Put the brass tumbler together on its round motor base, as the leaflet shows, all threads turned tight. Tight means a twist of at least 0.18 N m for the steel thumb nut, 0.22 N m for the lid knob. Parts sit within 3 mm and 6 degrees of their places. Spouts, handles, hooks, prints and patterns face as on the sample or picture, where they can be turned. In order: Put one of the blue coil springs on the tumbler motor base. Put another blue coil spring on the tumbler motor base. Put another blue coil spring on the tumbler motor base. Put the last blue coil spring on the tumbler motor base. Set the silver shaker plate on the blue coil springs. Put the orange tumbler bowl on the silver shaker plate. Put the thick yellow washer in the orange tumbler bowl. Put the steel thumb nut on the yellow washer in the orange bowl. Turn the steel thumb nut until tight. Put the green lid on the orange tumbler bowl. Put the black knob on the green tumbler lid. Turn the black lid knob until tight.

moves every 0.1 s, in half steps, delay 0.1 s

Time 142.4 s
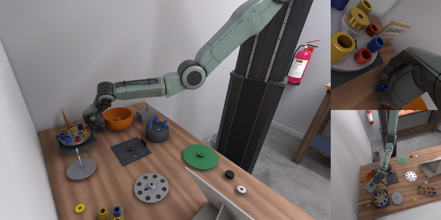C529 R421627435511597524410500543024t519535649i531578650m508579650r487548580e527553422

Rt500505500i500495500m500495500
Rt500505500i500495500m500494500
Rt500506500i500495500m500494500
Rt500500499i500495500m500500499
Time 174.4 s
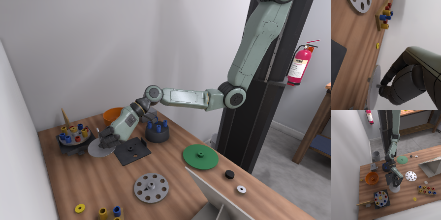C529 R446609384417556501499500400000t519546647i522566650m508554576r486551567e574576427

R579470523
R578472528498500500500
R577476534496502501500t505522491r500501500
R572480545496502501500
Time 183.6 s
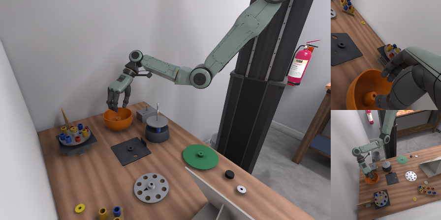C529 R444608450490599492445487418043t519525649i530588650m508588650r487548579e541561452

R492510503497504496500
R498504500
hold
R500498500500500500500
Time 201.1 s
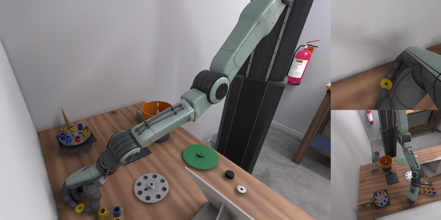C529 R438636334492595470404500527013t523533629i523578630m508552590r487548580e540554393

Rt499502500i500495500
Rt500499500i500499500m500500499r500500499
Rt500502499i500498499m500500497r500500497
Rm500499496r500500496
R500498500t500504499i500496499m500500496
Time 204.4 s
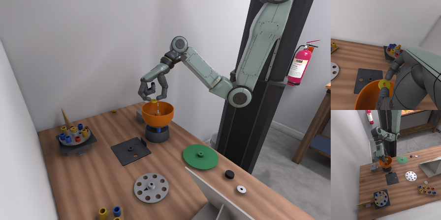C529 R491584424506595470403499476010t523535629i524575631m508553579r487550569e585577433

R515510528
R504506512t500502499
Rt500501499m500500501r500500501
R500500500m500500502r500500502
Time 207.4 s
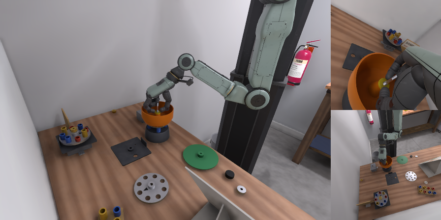C529 R493602430497600500403497475009t523536628i524575630m508553581r487550572e601577429

Rt500498500i500502500m500500501
Rt500498500
Rt500494500i500505500
Rt500491502i499508500m500500504r500499503
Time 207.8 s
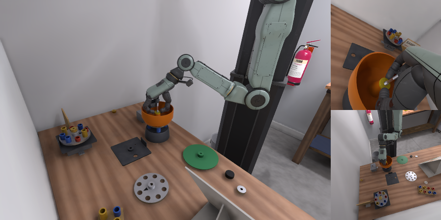C529 R493603430498600500403498475014t523532628i524577630m508553582r487550573e602577429

Rt500494500m500500505r500499505
Rt500499500i499504500m500500506r500499506
hold
Rt500502500m500500503
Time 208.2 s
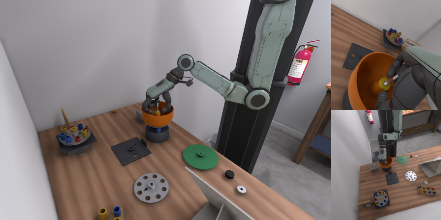C529 R493603430498600500403498475022t522527629i523584630m508553587r487548578e602577429

Rr500500501
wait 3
R500494498
R500484498
R502470486
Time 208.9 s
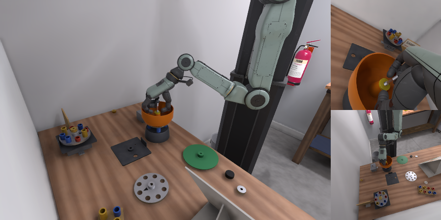C529 R493601430498600499403498475021t522528629i523584630m508553589r487548579e601577429

R502456461500496500500
R502452439500492500500
R505456422500490500500
R506460414500486500500
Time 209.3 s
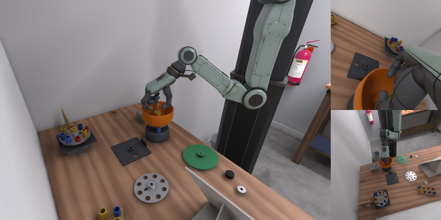C529 R494593420497600500404498471021t522528629i523584630m508553590r487548579e598577430

R503462410498484500500
R502464415498486498500
R503466420498488498500
R503472433498490498500
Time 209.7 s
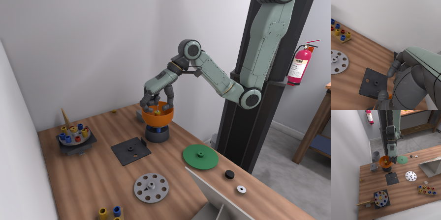C529 R495584401498600500408498461021t522528629i523584630m508553590r487548579e592578430

R503480455498492500500
R502488475500494500500
hold
hold
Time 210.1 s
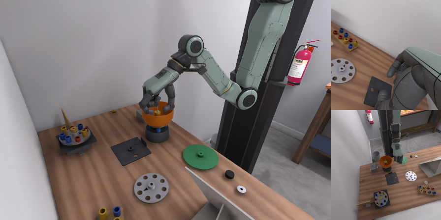C529 R495580392498600500410498456021t522528629i523584630m508553590r487548579e586577428

R498500500
hold
hold
hold
B500500496
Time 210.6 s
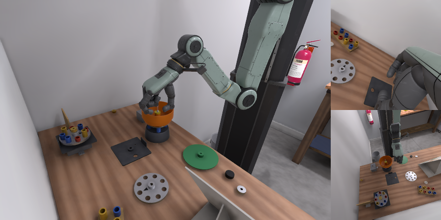C529 R495581392498600499410498456021t522528629i523584630m508553590r487548579e586577428

B500500487
B500500476
B500500467
R498500502 B500500459
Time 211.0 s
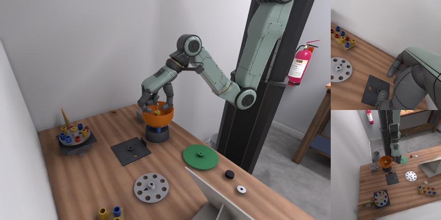C529 R492581397498600500408498461021t522528629i523584630m508553590r487548579e585577429

B500500452
R500500502 B500500446
B500500442
B500500439
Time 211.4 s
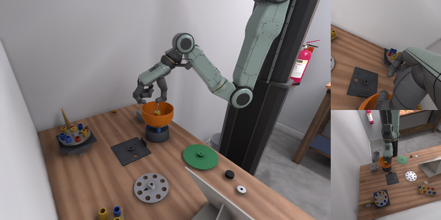C529 R487581413498600500404498473021t522528629i523584630m508553590r487548579e583577432

R500500500500502500500 B500500438
B500500438
B500500439
B500500443
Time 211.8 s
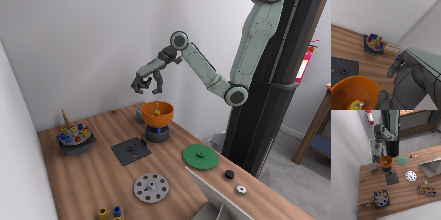C529 R482581439498600500400498496021t522528629i523584630m508553590r487548579e580577438

B500500448
B500500454
B500500461
B500500469
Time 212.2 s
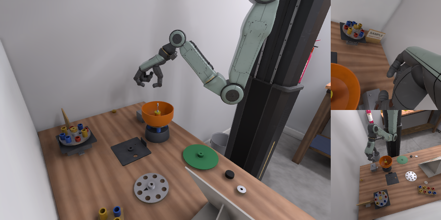C529 R483581458498600500401498511021t522528629i523584630m508553590r487548579e579577441

B500500478
R500500498 B500500488
R499500496500498500500 B498500497
B491500501
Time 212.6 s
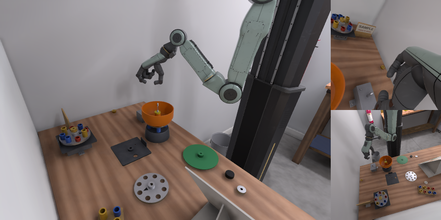C529 R484581465498600500401498517021t522528629i523584630m508553590r487548579e579577443

B480500501
B470500500
R509496505 B461500500
B453500499
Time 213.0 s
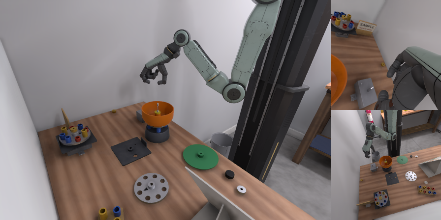C529 R490581467499600501401498516021t522528629i523584630m508553590r487548579e586577445

B448500499
B445500499
B443500500
B444500500
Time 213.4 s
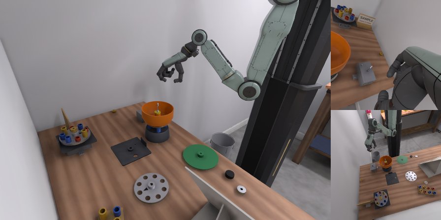C529 R512581475498600501401498516021t522528629i523584630m508553590r487548579e607577453

B447500499
B452500499
B459500499
B468500500
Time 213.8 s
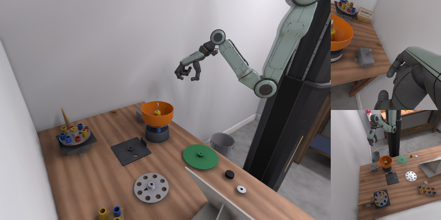C529 R537580484498600500401498516021t522528629i523584630m508553590r487548579e634577462

B478500500
B489500500
hold
hold
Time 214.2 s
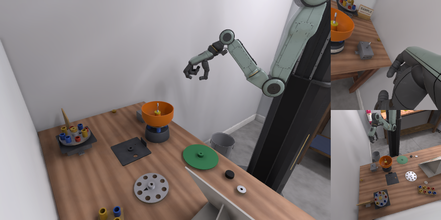C529 R545580487498600500401498516021t522528629i523584630m508553590r487548579e640577464

hold
hold
hold
hold
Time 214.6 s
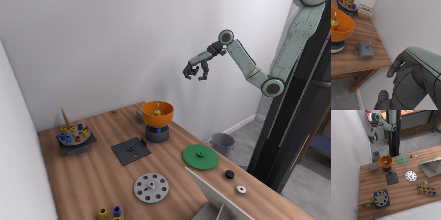C529 R544581487498600501401498516021t522528629i523584630m508553590r487548579e639577464

hold
hold
Rt500500501i500501503m500500501
Rt500494509i500509512m499501513
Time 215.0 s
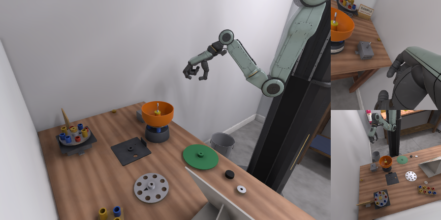C529 R544581487498600500401498516021t522528629i523584630m508553590r487548579e640577464

Rt501479519i501525519m498516540
Rt501466518i505535516m499543555
Rt498467510i508529507m501567545
Rm502552521
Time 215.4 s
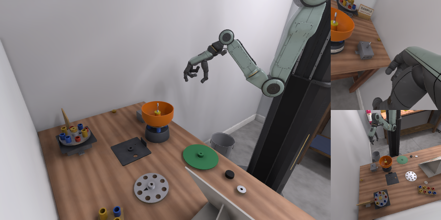C529 R544581487498600500401498516060t523509647i523610650m506566629r487548579e640577464

Rt497492499i504505499m502534504
Rt498496499m501514499
hold
Rt499504501i500499500m500499500
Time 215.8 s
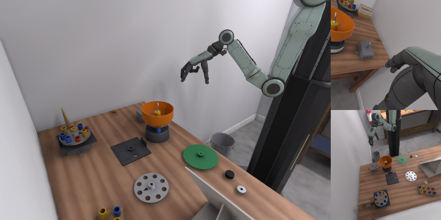C529 R544581487498600500401498516115t520488648i530625649m508623650r487548579e640577464

R502504489500498500500t500508501i500497500m500494500
R504508475500494500500t500511501i500494500m500490500
R510514450500488500500t500511500i501494499m500489500
R516522424500482500500t500510500i501494499m500489500
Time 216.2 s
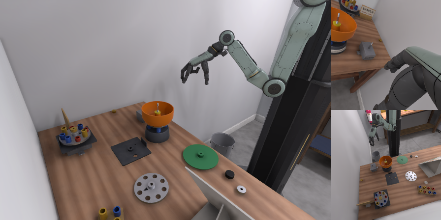C529 R545582483498600501401498513101t520497649i530617651m508618650r487548579e643577463

R517528410500478500500t500510500i500493499m500489500
R518530404498478500500t500511500i500491500m500489500
R518530404498478500500t500511500i500490500m500489500
R518530404498476498500t500510500i500489500m500489500
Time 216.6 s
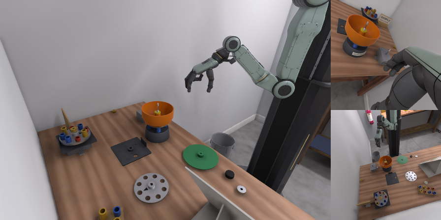C529 R548587466498600501400498499080t520508649i531609650m508606650r487548579e651578461

R518530402498476498500t500509500i500489500m500489500
R518530402498476500500t500509500i500489500m500489500
R518530402498476500500t500508500i500489500m500495500
R520530401498476500500t500502500i500495500m500495500
